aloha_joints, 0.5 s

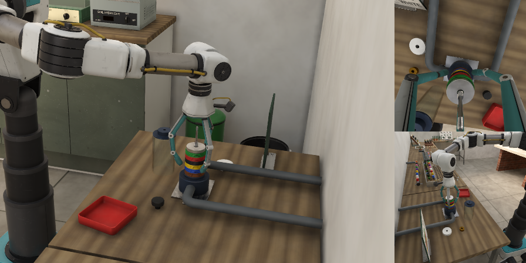R joints 90 29 -99 74 -89 80 -29, 603 -89 88, -1 0 -100, -27 -96 0, 68, tips 0 -41 200, 35 20 199, -35 20 200. Torso joints 389. Base. Camera 918 -1272 739, -23 88 -41, 96 28 5
[1.563, 0.500, -1.732, 1.291, -1.546, 1.397, -0.511, 0.39, 0.000, -0.041, 0.200, 0.035, 0.020, 0.199, -0.035, 0.020, 0.200, 0.389, 0.000, 0.000, 0.000]

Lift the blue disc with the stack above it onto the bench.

[1.552, 0.501, -1.736, 1.292, -1.554, 1.384, -0.511, 0.36, 0.000, -0.037, 0.200, 0.032, 0.019, 0.199, -0.032, 0.018, 0.200, 0.389, 0.000, 0.000, 0.001]
